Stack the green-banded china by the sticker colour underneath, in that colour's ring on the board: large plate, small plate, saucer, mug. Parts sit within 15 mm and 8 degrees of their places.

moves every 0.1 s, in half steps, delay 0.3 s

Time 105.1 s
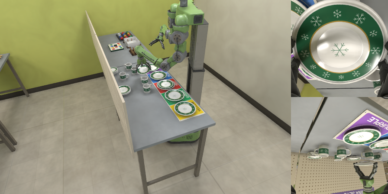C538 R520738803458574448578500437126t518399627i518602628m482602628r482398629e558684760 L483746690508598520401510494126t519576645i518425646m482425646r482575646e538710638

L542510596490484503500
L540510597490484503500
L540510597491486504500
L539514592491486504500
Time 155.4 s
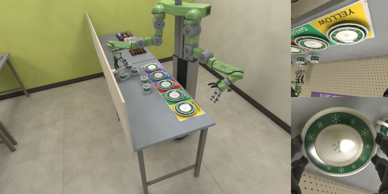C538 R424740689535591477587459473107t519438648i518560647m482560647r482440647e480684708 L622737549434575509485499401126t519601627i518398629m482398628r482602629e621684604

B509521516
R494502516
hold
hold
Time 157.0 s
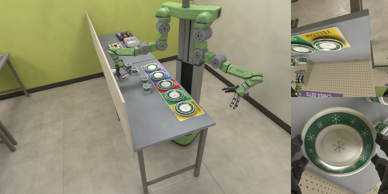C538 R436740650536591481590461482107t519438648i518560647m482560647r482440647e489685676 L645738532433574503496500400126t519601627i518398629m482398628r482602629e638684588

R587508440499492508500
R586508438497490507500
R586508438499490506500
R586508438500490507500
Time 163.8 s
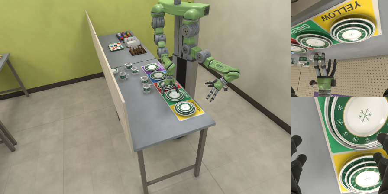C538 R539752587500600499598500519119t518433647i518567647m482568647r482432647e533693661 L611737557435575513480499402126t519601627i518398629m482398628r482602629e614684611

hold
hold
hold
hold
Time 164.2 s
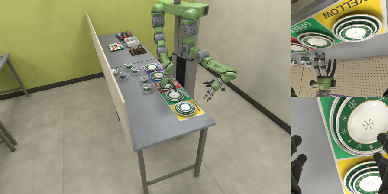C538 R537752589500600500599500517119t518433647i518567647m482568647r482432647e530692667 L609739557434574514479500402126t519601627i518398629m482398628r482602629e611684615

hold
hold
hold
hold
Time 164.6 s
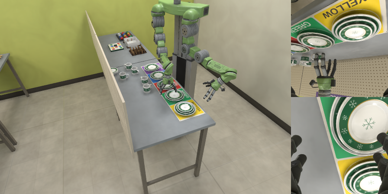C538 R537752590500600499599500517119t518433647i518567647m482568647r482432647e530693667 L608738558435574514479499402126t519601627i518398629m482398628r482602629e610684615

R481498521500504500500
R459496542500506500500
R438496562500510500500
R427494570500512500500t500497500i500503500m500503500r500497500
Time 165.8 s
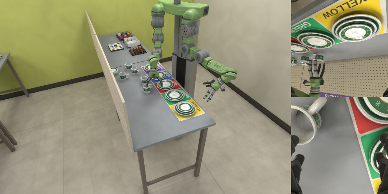C538 R503750621501600499600499497126t518428647i518571647m482572647r482428647e518707695 L609738558434574514479500402126t519601627i518398629m482398628r482602629e610684615

R414498579503514500500
R414496579501514502500
R415496581501514502500
R415496581503516500500
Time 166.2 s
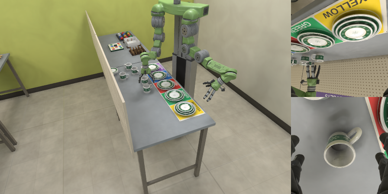C538 R487750636501600499599499488126t518428647i518571647m482572647r482428647e516708704 L609738558434574514479500402126t519601627i518398629m482398628r482602629e611684615

R414496579503516500500
R414496579501514502500
R415498581501514502500
R414496579501514502500
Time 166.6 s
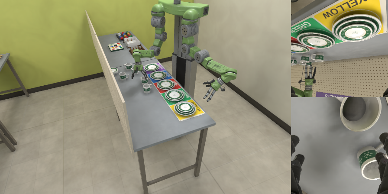C538 R466749654501600499597499476126t518428647i518571647m482572647r482428647e512708713 L609738558434574514479500402126t519601627i518398629m482398628r482602629e611684615

R414496579501514502500
R414496579501514502500
R414496579501514502500
R414496579501514502500
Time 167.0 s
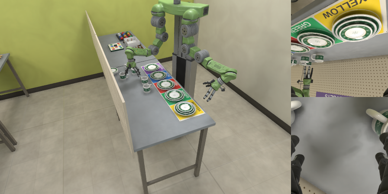C538 R450748669500600499594499467126t518428647i518571647m482572647r482428647e509707715 L609738558434574514479500402126t519601627i518398629m482398628r482602629e611684615

R417496579501514502500
R415494581501514502500
R414494579501514502500
R416496578501514502500
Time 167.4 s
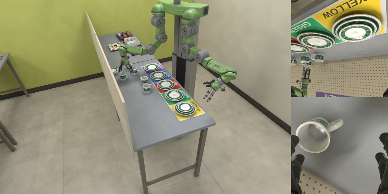C538 R430747688500600499590499456126t518428647i518571647m482572647r482428647e498705717 L609738558435574514479500402126t519601627i518398629m482398628r482602629e611684615

R417496579501514502500
R416494578501514502500
R416494578501514502500
R416498578501514502500
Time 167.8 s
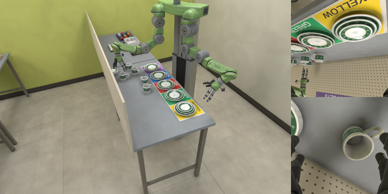C538 R412747705501600499585499447126t518428647i518571647m482572647r482428647e485701720 L609738558434574514479500402126t519601627i518398629m482398628r482602629e611684615

R420508574501514502500
R429522566500514503500
R454544543
R480556520
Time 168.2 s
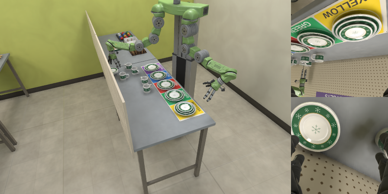C538 R396746719501600500579499439126t518428647i518571647m482572647r482428647e473696724 L609738558434574514479500402126t519601627i518398629m482398628r482602629e611684615

R496540505501502502500
R502514499
hold
hold
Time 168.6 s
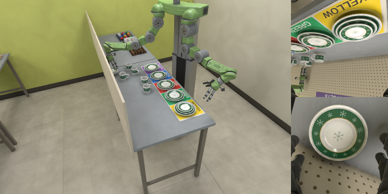C538 R387756727501600500576499435126t518428647i518571647m482572647r482428647e464692728 L608738558435574514479500402126t519601627i518398629m482398628r482602629e611684615

hold
hold
R500500503500514500500
R501500504500526500500
R502502506501532502500
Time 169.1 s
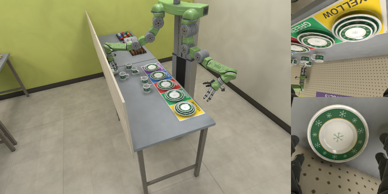C538 R387757727500600500576500435126t518428647i518571647m482572647r482428647e464693728 L609738558435574514479500402126t519601627i518398629m482398628r482602629e611684615

R503508508500532503500
R503522505498524501500
R502534503500514500500
R501536502500508500500
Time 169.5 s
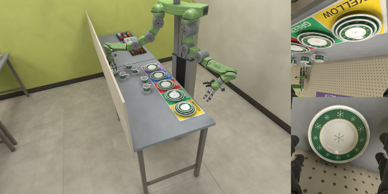C538 R387757728500600500562501422126t518428647i518571647m482572647r482428647e465694728 L608738558435574514479500402126t519601627i518398629m482398628r482602629e611684615

R501530502
R501516502
hold
hold
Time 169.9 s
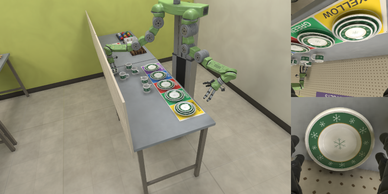C538 R388764728500600500554500416126t518428647i518571647m482572647r482428647e464695728 L608738558435574514479500402126t519601627i518398629m482398628r482602629e611684615

Rt500503500i500499500m500498500r500502500
Rt500509500i500493500m500493500r500508500
Rt500512500i500490500m500489500r500511500
Rt500510499i500490499m500490499r500511499
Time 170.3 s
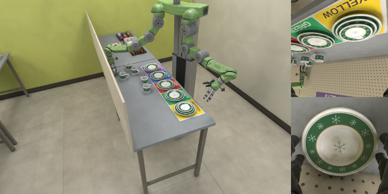C538 R388766728500600500554500416126t518429647i518571647m482572647r482428647e465695728 L609738558435574514479500402126t519601627i518398629m482398628r482602629e611684615

Rt500505500i500491499m500490499r500511499
Rt500496501i500499501m500498501r500501501
R501498502t500500502i500494502m500493502r500506502
Rt500506502i500488503m500488503r500513503
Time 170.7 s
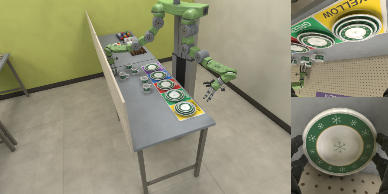C538 R387766728500600500554500416108t518439646i518563647m482563647r482439647e465695728 L608738558435574514479500402126t519601627i518398629m482398628r482602629e611684615

Ri500487502m500486502r500515502
hold
hold
R501490502
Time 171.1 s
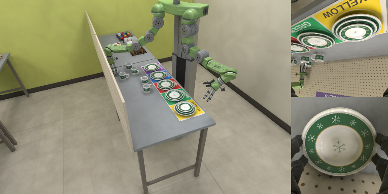C538 R387766728500600500554500416107t518438648i518561647m482561647r482439647e465695728 L608738558435574514479500402126t519601627i518398629m482398628r482602629e611684615

R501480502
R501468502
R503458500500498500500
R512446496498494497500
R523440491495490493500
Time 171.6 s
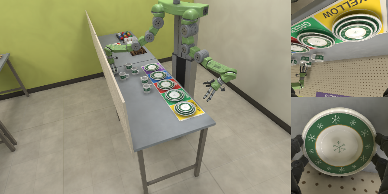C538 R387764728500600500554500416106t518438648i518560648m482560647r482439647e465695728 L608738558435574514479500402126t519601627i518398629m482398628r482602629e611684615

R540448484492482489500
R552462477488476484500
R559470475484474482500
R559474475483472483500
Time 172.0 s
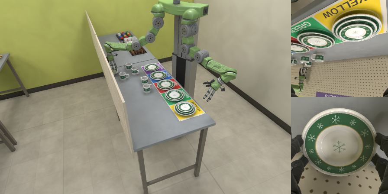C538 R390753727501600498557498418106t518438648i518560648m482560647r482439647e466694728 L608738558435574514479500402126t519601627i518398629m482398628r482602629e611684615

R560478474483472483500
R560480474483474483500
R560478474481474484500
R559478475481474487500
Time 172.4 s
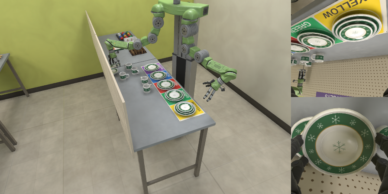C538 R402746722513599490571483431106t518438648i518560648m482560647r482439647e470693728 L608738558435574514479500402126t519601627i518398629m482398628r482602629e611684615

R555480478481476487500
R549482479482478488500
R531488488490486493500
hold
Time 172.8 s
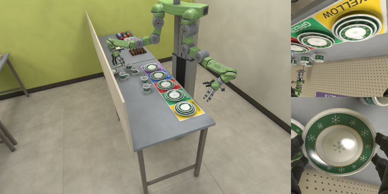C538 R416741715527594480581466451106t518438648i518560648m482560647r482439647e476688728 L608738558435574514479500402126t519601627i518398629m482398628r482602629e611684615

R501500502499500498500
hold
R502498503499500498500
hold
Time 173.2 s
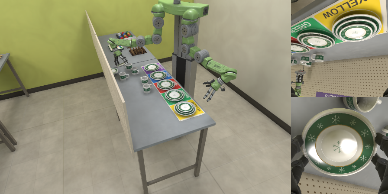C538 R421739712533592476583460460106t518438648i518560648m482560647r482439647e478686728 L609738558435574514479500402126t519601627i518398629m482398628r482602629e611684615

hold
R522502482500496503500
R544504461500490507500
R562504446500488510500
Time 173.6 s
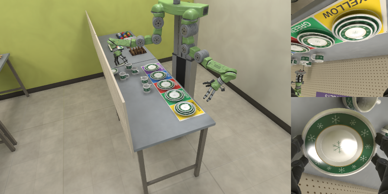C538 R421739712533591476582459461106t518438648i518560648m482560647r482439647e477685728 L608738558435574514479500402126t519601627i518398629m482398628r482602629e611684615

R573504438500486510500
R580506430500484510500
R582508426500482510500
R582508426500482510500
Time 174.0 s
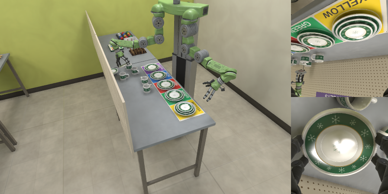C538 R429740705530593478586463465106t518438648i518560648m482560647r482439647e487689725 L608738558435574514479500402126t519601627i518398629m482398628r482602629e611684615

R584508428500482510500
R583508431500482510500
R587510433499482508500
R591510438500480510500
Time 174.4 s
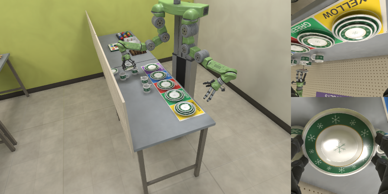C538 R446742689525595482593472476106t518438648i518560648m482560647r482439647e503697722 L609738558435574514479500402126t519601627i518398629m482398628r482602629e611684615

R593508441501482509500
R596508446501482509500
R599508449501482509500
R599508453501480509500
